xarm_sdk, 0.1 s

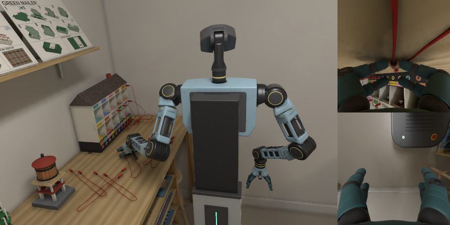R 264 -200 658, 0 0 -100, 0 100 0, 112, tips 19 -66 131, 19 66 131, -19 66 131, -19 -66 131. L 217 599 852, 49 53 -69, -73 68 0, 18, tips 19 17 109, 19 -17 109, -19 -17 109, -19 17 109. Base. Camera -1133 -125 1681, 89 28 -36, 27 -96 -8
right.set_servo_cartesian([264.3, -199.6, 658.4, -179.9, -0.1, -180.0])
right.set_gripper_position(850)
right.move_thumb(18.6, -65.9, 131.1)
right.move_index(18.6, 65.7, 131.2)
right.move_middle(-18.6, 65.7, 131.2)
right.move_ring(-18.6, -65.7, 131.2)
left.set_servo_cartesian([217.2, 599.3, 851.6, -179.8, 46.3, -132.7])
left.set_gripper_position(135)
left.move_thumb(18.5, 16.8, 108.7)
left.move_index(18.6, -17.1, 108.9)
left.move_middle(-18.6, -17.1, 108.8)
left.move_ring(-18.6, 16.6, 108.7)
base.move(0.0, 0.0, 0.0)

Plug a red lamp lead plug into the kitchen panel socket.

left.set_servo_cartesian([216.7, 599.1, 850.5, -180.5, 46.1, -133.2])
left.move_thumb(18.5, 16.7, 108.8)
left.move_index(18.6, -17.5, 109.6)
left.move_middle(-18.6, -16.6, 108.5)
left.move_ring(-18.6, 16.1, 108.4)
base.move(0.2, 0.0, 0.0)
